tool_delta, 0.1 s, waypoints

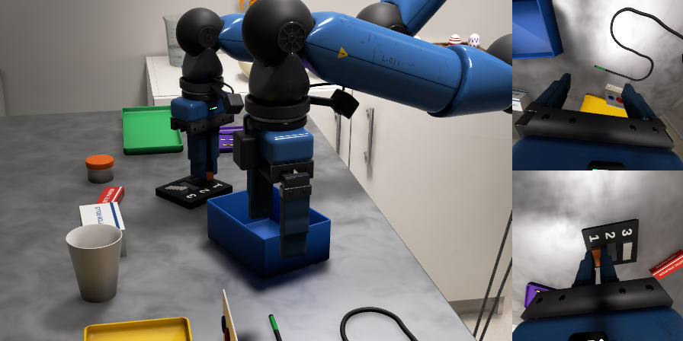R -85 490 1227, 0 100 0, -69 0 -73, 14. L 23 401 826, 0 100 0, 33 0 -95, 94. Camera 528, 0 37 93, 100 0 0

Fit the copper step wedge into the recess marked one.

R499500507500500500486 L500500499
